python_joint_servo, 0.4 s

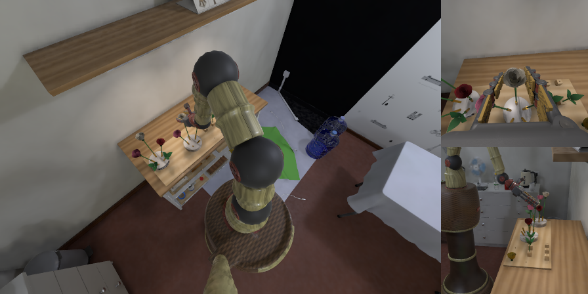R joints 18 13 49 98 154 36 11, 685 -137 298, 81 0 -59, 0 -100 0, 49. Torso joints 417. Base. Camera 27 144 1092, 37 -34 -87, -68 -74 0
arm.servo_j([0.312, 0.223, 0.851, 1.716, 2.695, 0.621, 0.185])
arm.gripper.move(0.049)
torso.move(0.417)
base.move(0.000, 0.000, 0.000)

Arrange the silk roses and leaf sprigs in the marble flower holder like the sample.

arm.servo_j([0.317, 0.237, 0.870, 1.707, 2.705, 0.660, 0.169])
arm.gripper.move(0.042)
